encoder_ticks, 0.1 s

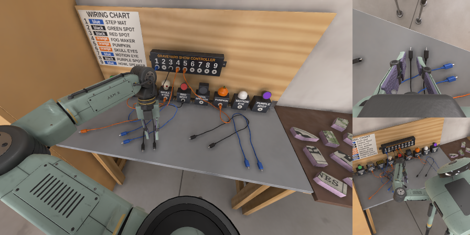R joints -84 103 86 112 -114 -99 132, 569 187 78, -25 -8 -96, -32 95 0, 26. Torso joints 617. Base. Head 11 46. Camera 235 16 548, 69 13 -71, 19 -98 0
1091,3216,3032,3320,749,919,3555,26,617,0,0,2048,2174,2566

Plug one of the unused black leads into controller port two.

1092,3210,3037,3324,759,922,3553,26,617,0,0,2048,2173,2566
